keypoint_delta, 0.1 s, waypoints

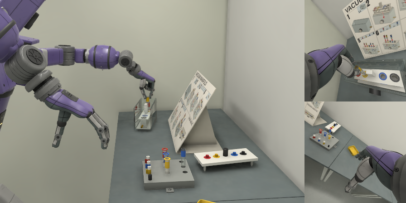R -181 298 740, 0 100 0, 100 0 6, 96, tips 15 -12 123, 21 106 124, 4 106 125, -13 107 122. L -28 397 1591, 0 100 0, -92 0 -40, 4, tips 16 -33 124, 16 -58 126, 7 -45 63, -10 -43 56. Base. Camera 537, 0 26 97, 100 2 0

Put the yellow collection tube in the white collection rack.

R500500500 L498533499504500504496500500t501490497i502509497m500500500r500501500 B500500500
